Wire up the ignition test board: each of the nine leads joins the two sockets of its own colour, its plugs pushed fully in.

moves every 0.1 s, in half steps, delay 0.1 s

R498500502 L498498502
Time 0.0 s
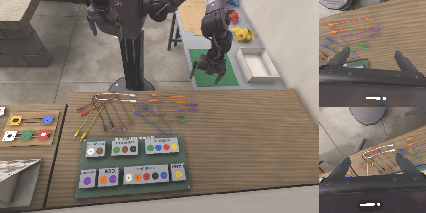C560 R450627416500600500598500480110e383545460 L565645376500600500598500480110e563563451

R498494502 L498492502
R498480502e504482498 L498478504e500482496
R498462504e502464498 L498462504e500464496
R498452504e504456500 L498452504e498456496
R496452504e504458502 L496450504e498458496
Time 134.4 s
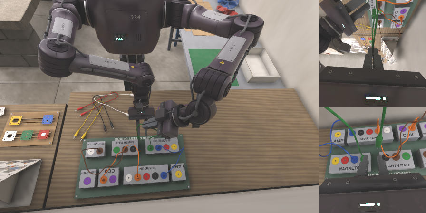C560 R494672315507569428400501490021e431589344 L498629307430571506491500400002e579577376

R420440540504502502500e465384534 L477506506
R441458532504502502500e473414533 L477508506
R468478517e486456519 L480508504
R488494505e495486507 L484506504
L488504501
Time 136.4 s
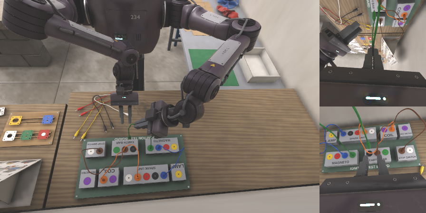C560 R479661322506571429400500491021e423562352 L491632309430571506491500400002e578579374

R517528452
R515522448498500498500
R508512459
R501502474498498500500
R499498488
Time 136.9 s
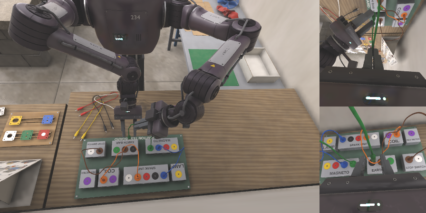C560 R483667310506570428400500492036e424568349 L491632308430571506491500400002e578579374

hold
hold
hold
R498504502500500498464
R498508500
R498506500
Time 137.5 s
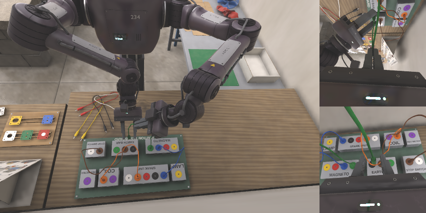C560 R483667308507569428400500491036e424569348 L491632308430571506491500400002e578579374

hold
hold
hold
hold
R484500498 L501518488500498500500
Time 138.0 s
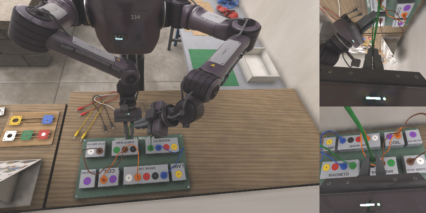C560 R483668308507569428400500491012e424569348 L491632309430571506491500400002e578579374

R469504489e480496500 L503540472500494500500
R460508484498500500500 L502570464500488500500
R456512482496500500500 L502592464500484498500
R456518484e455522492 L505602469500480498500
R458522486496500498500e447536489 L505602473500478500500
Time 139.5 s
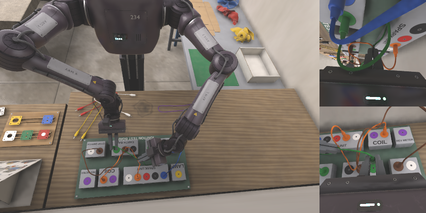C560 R465684300507566425400500491012e402586345 L494690291432571482526500403002e572610369

hold
hold
hold
R500496502 L500496502
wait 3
R501512510e498522496 L498500502500500500516
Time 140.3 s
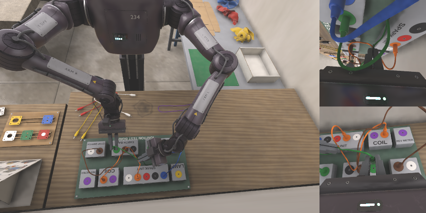C560 R465684300507566425400500491012e402586345 L494690291432571482526500403002e572609369

R502526518e493540495
R499528514e496534496
R499520506
R500516502
R502518500 L504492504
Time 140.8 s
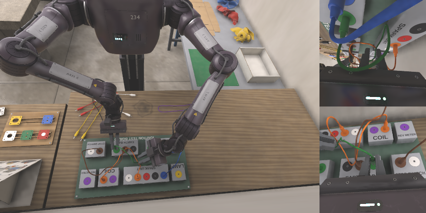C560 R465689302507566425400500491012e401592345 L494690291432571482526500403018e572610368

R500520500 L521468508
R498520504 L533448511
R498514504 L525462510
hold
hold
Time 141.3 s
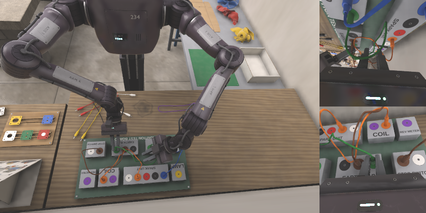C560 R466693302507565424400500491012e403595344 L500682292432571481526500403018e577606371

R498504504502500500500
hold
hold
R498512504 L505470506498502498500e502476500
R498520502e500516498 L511440511495506494500
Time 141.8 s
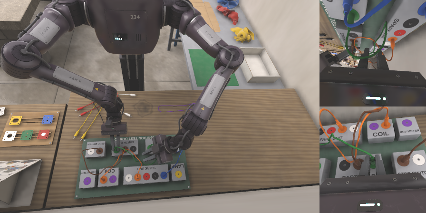C560 R466693302507565424400500491012e403595344 L499683292432571482526500403018e577606371

R498528502e498524502 L514424517484522483500
R498534502e500526502 L512424523473540471500
R498532504e502520502 L513428525466550463500
R498530504 L511444529468554463500
R498518504 L511458533474556464500
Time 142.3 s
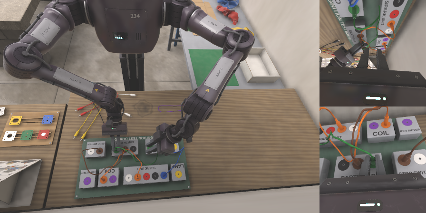C560 R466695302507563423400500492012e402598344 L503664298442580484498479402018e579589373

R498506504 L510464539476558464500
R498504504 L509468545479560466500
L507472552481560466500
L506480556485560467500e470442503
L506488558487562469500e466444503
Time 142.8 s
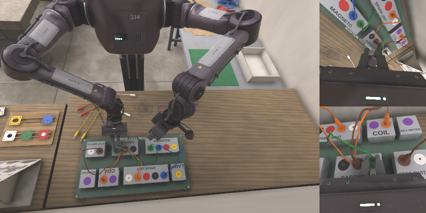C560 R466695302507565424400500491012e401598344 L506654309464593490439469427018e575572375

L506494558491564469500
L504500562495564470500
L503506568497564470500
L503510572499562472500
L503514568502548480500
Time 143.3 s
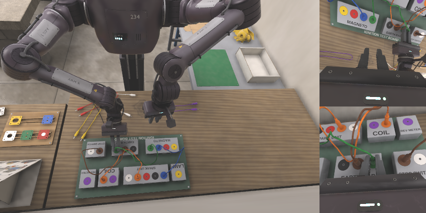C560 R466695302507565424400500491012e401598344 L507653325489599497403489479018e567559377

L504516558503532488500
L503510534501516494500
L501504512
hold
hold
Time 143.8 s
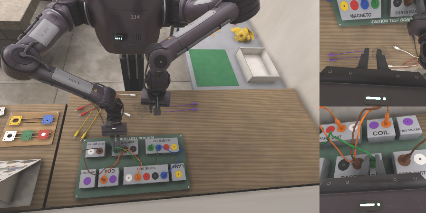C560 R466695302507565424400500491012e401598344 L508656337500600499400500506018e564555377

R498502504502500500510
R498502504502500500509
hold
hold
hold
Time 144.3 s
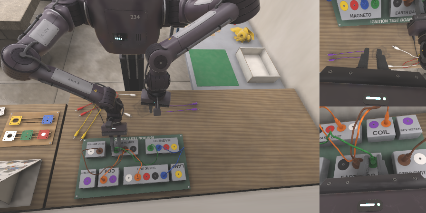C560 R466695302507565424400500491022e401598344 L508656337500600500400500506018e564555377

hold
R501496506 L498496502
R499482514 L502488498498500500500e494492503
R494464523 L505482487496500500500
R482454518502500502500 L509482473488498499500
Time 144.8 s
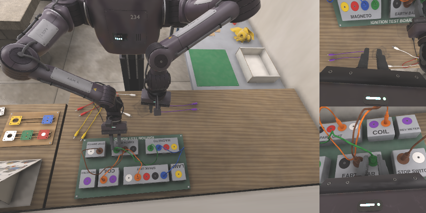C560 R465693304507566425400500491021e400598345 L508655336500600499400500506018e564554378

R463452512506498503500 L514486458480496498500
R435448509515496507500 L517494452476496498500
R408446509523494510500 L517502452472494499500
R397450512529492511500 L516506454470494499500
R393454515535490511500e395472579 L516506454470494499500
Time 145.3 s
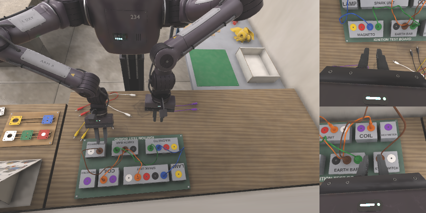C560 R449679306506575435401496487021e383587352 L513653323502598478400502501018e566554380

R393456513539488510500e408484582 L516506454468494499500
R391458511539486512500 L516508456468494499500
R393460511539484512500 L518510456468496499500e517530488
R393462511541486510500 L520510454468496499500e525544485
R391462511541486508500 L521512452468494501500e525550485
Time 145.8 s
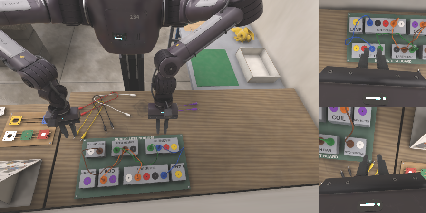C560 R419668309503594466404493472021e360581373 L517656310504587450400502496018e569558379

R391462513537486508500 L519512452470496501500e525550487
R389462513533488507500e499480510 L518512454474496501500e523550488
R391466513529490505500e504480504 L518510456478496502500e515540490
R409470511520494504500 L517510464484498502500e513538493
R433478509510496503500 L512508475490500501500e514532497
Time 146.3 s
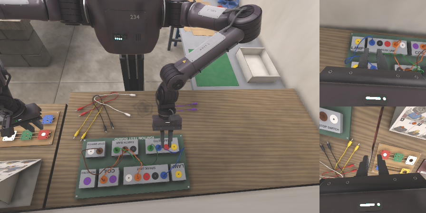C560 R389658312501600497408500460021e356578380 L522659297506573431400500491018e575571376

R464488506 L507504487496500500500e506522495
hold
R500496502
hold
hold
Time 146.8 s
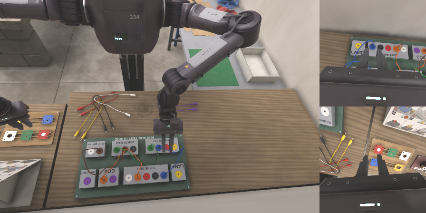C560 R383656313500600500409500459021e355578381 L523660294506571430400500491018e578575376

hold
L502500504
R502500504 L504500504
hold
R504498502
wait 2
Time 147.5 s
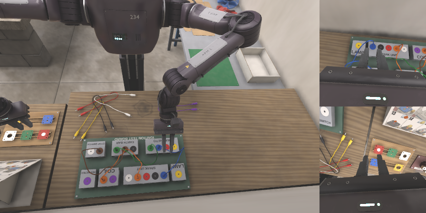C560 R383656313500600499409500459021e355578381 L523661294506571430400500491018e578575376

R518506522500508500497 L500494504
R537514545500520500500 L500488504
R556524563500534500500 L498482504
R570530575500548500500 L494480505
R574534581502558500500e494510505 L490482505
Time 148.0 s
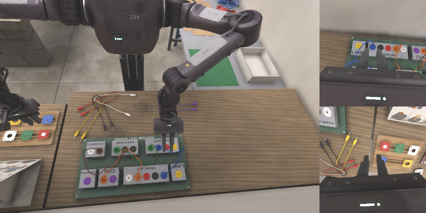C560 R390660320500600499404500473018e353580384 L523659294506571430400500491018e578574376

R572536577500562498500e500504500 L488484505
R570538573500564498500e501508494 L486488503
R566538574502568500500e506506483 L484490504
R565538572502568500500 L482490506
R567540572500566500500 L482492506
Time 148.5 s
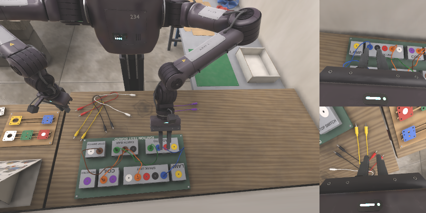C560 R409670341500600500405500531018e352583384 L519655295506571430400500491018e575572375

R568544574500564500500 L483494508
R568548574500562498500 L483496508
R568552574500558498500e550506433 L480498506
R565554572500548500500 L480498506
R563560570500530500500 L482498506
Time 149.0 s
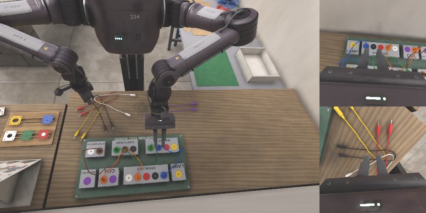C560 R427683361500600500438500579018e361584370 L513654296506571430400500491018e571571372

R561566566500514500500e581558424 L482500506
R552568555e570576441 L480500506
R541566546500502498500 L480498506
R525558532 L479498508
R512548519 L479500508
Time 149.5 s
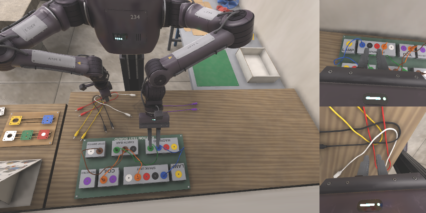C560 R442702377500600500450500587018e382600352 L508654297506571430400500491018e567571370

R507532507 L482500506
R502520504 L488502505
hold
hold
hold
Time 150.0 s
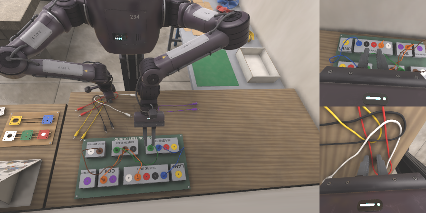C560 R444710379500600500451500587018e385606351 L504654298506571430400500491018e564571368

R500500502500500500483 L500498502
hold
hold
hold
hold
hold
